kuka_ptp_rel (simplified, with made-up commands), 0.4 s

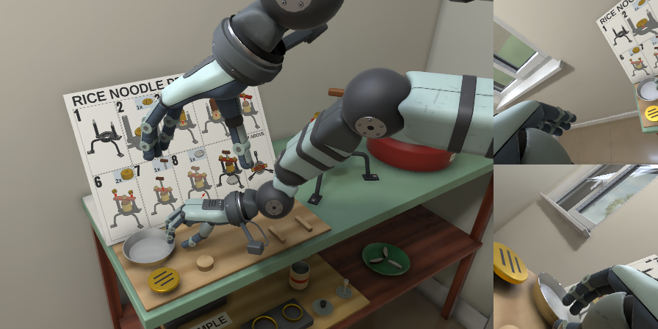R joints 95 1 -25 70 -38 46 -10, 681 -236 34, 53 15 -84, 80 23 55, 15, tips 13 25 104, 20 53 105, 5 53 105, -8 34 56. L joints 146 -8 56 78 57 -25 -2, 538 -46 355, 0 0 -100, -100 0 0, 81, tips 13 10 103, 18 -89 104, 3 -89 105, -11 -90 102. Torso joints 720. Base. Camera 369 321 582, 26 -81 -52, -95 -32 2

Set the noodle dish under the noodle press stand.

R: PTP_REL {A1 -3.10, A2 0.79, A3 1.43, A4 -5.31, A5 2.67, A6 -1.78, A7 1.71}
R: GRIP(4.1)
R: SET_thumb({thumb_x 0.0, thumb_y 5.9, thumb_z 0.0})
R: SET_index({index_x 0.0, index_y -7.0, index_z 0.0})
R: SET_middle({middle_x 0.0, middle_y -6.7, middle_z 0.1})
L: PTP_REL {A1 0.04, A2 0.05, A3 0.04, A4 0.10, A5 0.01, A6 0.04, A7 0.04}
